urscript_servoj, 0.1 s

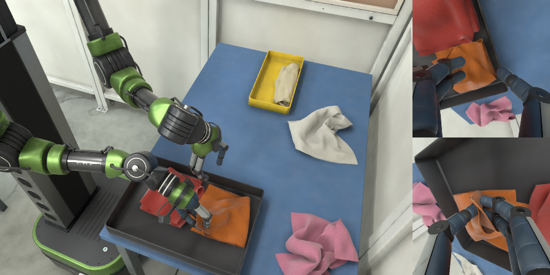R joints -16 0 91 -47 -30 -126, 625 -128 60, 51 -2 -86, -85 14 -51, 0, tips 0 -10 146, 12 6 147, -12 6 148. L joints -31 24 80 -44 -99 -92, 594 9 124, 13 -1 -99, 43 90 5, 46, tips 0 32 145, 12 -31 147, -12 -31 147. Torso joints 680. Base. Camera 790 -508 892, -25 61 -75, 93 38 0
servoj([-0.2832, 0.0077, 1.5820, -0.8124, -0.5204, -2.2059]) # right
rq_move(255) # right
set_thumb([0.000, -0.010, 0.146]) # right
set_index([0.012, 0.006, 0.147]) # right
set_middle([-0.012, 0.006, 0.148]) # right
servoj([-0.5436, 0.4185, 1.4023, -0.7666, -1.7239, -1.5976]) # left
rq_move(162) # left
set_thumb([0.000, 0.032, 0.145]) # left
set_index([0.012, -0.031, 0.147]) # left
set_middle([-0.012, -0.031, 0.147]) # left
set_torso([0.680])
set_base([0.000, 0.000, 0.0000])

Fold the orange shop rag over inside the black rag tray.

servoj([-0.2864, -0.0039, 1.5888, -0.8968, -0.4998, -2.0927]) # right
set_thumb([0.000, 0.016, 0.132]) # right
set_index([0.012, -0.012, 0.137]) # right
set_middle([-0.012, -0.016, 0.137]) # right
servoj([-0.5286, 0.4634, 1.3337, -0.7222, -1.7876, -1.5196]) # left
set_middle([-0.012, -0.031, 0.146]) # left
set_base([0.000, 0.000, -0.0003])
